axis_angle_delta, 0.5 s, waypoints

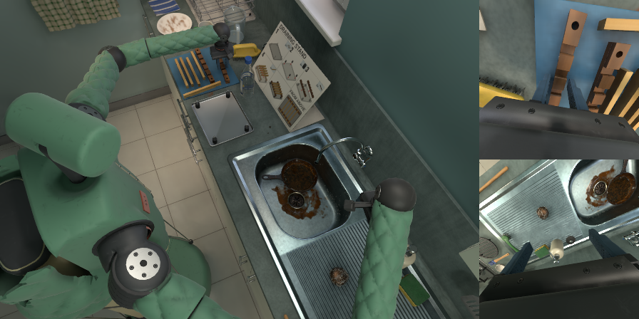R 683 -410 1220, 0 0 -100, 36 93 0, 110. L 771 638 901, 0 0 -100, -97 25 0, 34. Base. Camera 215 -485 2140, 25 42 -87, 86 -50 0

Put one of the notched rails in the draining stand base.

right position: 0.0 0.0 0.0
left position: 0.0 0.0 -0.3; gripper: 0.0
base: 0.0 0.0 0.0
